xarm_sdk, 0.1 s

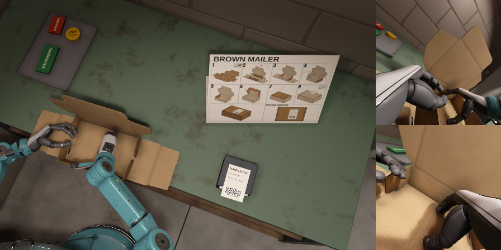R 513 45 838, 2 24 -97, 100 5 3, 63, tips 15 8 124, 21 85 125, 4 87 124. L 475 159 904, 7 -100 -6, -100 -7 2, 21, tips 18 -40 123, 20 -67 125, 6 -86 125. Base. Camera 324 -338 2173, 27 10 -96, 36 -93 0
right.set_servo_cartesian([513.1, 44.7, 838.5, 178.0, -13.9, 93.5])
right.set_gripper_position(556)
right.move_thumb(14.7, 8.3, 123.9)
right.move_index(20.9, 84.9, 125.4)
right.move_middle(4.2, 87.3, 124.5)
left.set_servo_cartesian([475.3, 159.1, 903.5, 158.4, -86.6, -64.6])
left.set_gripper_position(186)
left.move_thumb(18.4, -40.2, 122.9)
left.move_index(20.3, -66.8, 125.5)
left.move_middle(5.6, -85.7, 125.0)
base.move(0.0, 0.0, 0.0)

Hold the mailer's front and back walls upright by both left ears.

right.set_servo_cartesian([509.9, 43.2, 822.0, 178.6, -13.7, 93.1])
right.set_gripper_position(538)
right.move_thumb(14.9, 9.7, 124.1)
right.move_index(20.8, 84.4, 125.4)
right.move_middle(4.5, 84.2, 124.8)
left.set_servo_cartesian([477.8, 159.1, 899.5, 153.7, -86.5, -60.0])
left.set_gripper_position(196)
left.move_thumb(17.0, -34.2, 122.0)
left.move_index(20.2, -71.1, 125.1)
left.move_middle(4.6, -81.2, 124.6)
base.move(0.0, -0.1, 0.0)
